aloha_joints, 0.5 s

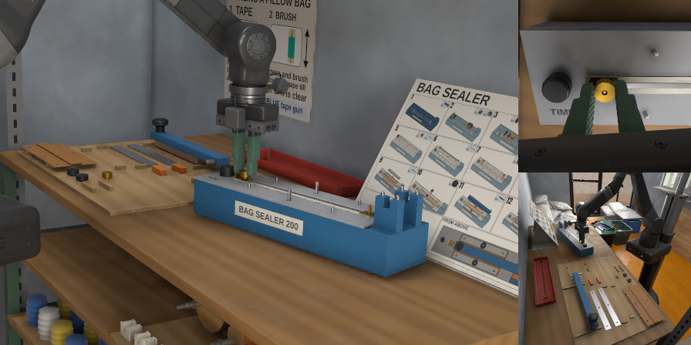R joints 22 45 83 0 52 155, 519 -256 100, 0 0 -100, 5 -100 0, 19. Torso joints 523. Base. Camera -607 -1275 461, 73 64 -24, 67 -75 4
[0.383, 0.779, 1.453, -0.003, 0.910, 2.708, 0.18, 0.523, 0.000, 0.000, 0.000]

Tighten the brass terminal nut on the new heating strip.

[0.383, 0.780, 1.454, -0.001, 0.909, 2.777, 0.31, 0.523, 0.000, 0.000, 0.000]
